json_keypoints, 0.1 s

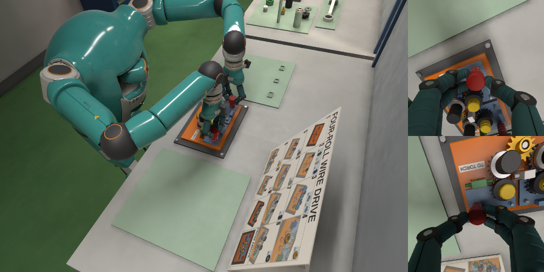R 503 -88 73, 0 0 -100, 14 99 0, 22, tips 0 -20 145, 12 19 146, -12 19 146. L 504 89 68, -1 1 -100, 90 -44 -1, 21, tips 0 21 145, 12 -18 147, -12 -17 146. Base. Camera 768 -661 786, -31 57 -76, 91 41 -6
{"right": {"points": [502.6, -88.2, 192.9, 500.1, -108.2, 72.8, 505.8, -67.1, 73.0], "thumb": [0.0, -19.6, 145.4], "index": [11.5, 19.1, 146.0], "middle": [-11.5, 19.1, 146.5]}, "left": {"points": [504.5, 88.4, 188.2, 522.3, 80.4, 68.0, 485.2, 98.6, 68.4], "thumb": [0.0, 20.8, 145.2], "index": [11.5, -17.7, 146.6], "middle": [-11.5, -17.4, 145.9]}, "base": [0.0, 0.0, 0.000]}

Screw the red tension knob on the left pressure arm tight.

{"right": {"points": [502.4, -87.0, 192.9, 495.2, -97.7, 72.9, 510.8, -75.7, 73.0], "thumb": [0.0, -8.2, 141.8], "index": [11.5, 12.7, 144.4], "middle": [-11.5, 9.6, 143.4]}, "left": {"points": [504.0, 87.3, 188.2, 510.5, 78.3, 68.0, 495.1, 99.3, 68.4], "thumb": [0.0, 10.8, 142.2], "index": [11.5, -7.7, 143.6], "middle": [-11.5, -11.6, 144.6]}, "base": [0.0, -0.2, 0.000]}
